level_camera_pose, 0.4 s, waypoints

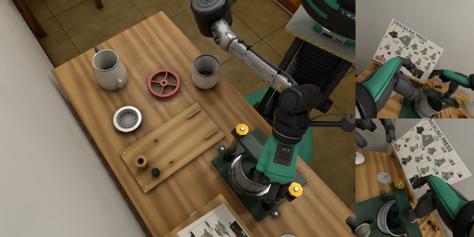R 208 659 151, 0 100 0, -25 0 -97, 91, tips 17 -10 123, 24 96 126, 6 96 125, -10 41 66, -21 39 60. L 351 595 73, -81 42 40, 44 0 90, 53, tips 14 -13 125, 23 -80 126, 6 -81 126, -10 -40 66, -21 -39 60. Base. Camera 917, -3 91 42, 100 3 0
R552665288500600500475500403091t500500500i500500500m500500500r500500500l500500500 L588649268419542540544500590053t500500500i500500500m500500500r500500500l500500500 B500500500

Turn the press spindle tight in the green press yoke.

R547665285500600500475500403078t498514501
